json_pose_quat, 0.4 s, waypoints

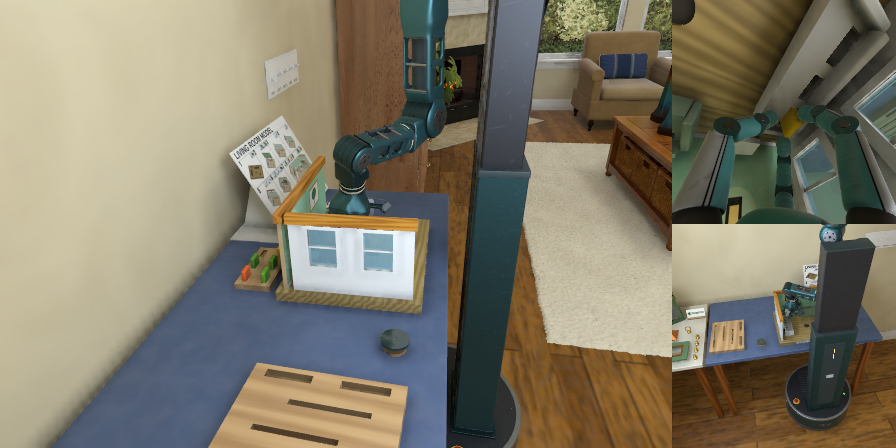R 221 205 89, 11 33 -94, -4 94 32, 35, tips 0 -18 152, 24 14 155, -27 16 155. Base. Camera -1 1113 631, 22 -87 -44, -97 -23 -5
{"arm": {"position": [0.221, 0.205, 0.089], "rotation": [0.057, -0.010, 0.984, 0.166], "gripper": 0.035, "thumb": [0.000, -0.018, 0.152], "index": [0.024, 0.014, 0.155], "middle": [-0.027, 0.016, 0.155]}, "base": [0.000, 0.000, 0.000]}

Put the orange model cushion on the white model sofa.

{"arm": {"position": [0.221, 0.198, 0.116], "rotation": [0.057, -0.010, 0.985, 0.165], "gripper": 0.039, "index": [0.028, 0.016, 0.153], "middle": [-0.029, 0.017, 0.154]}}
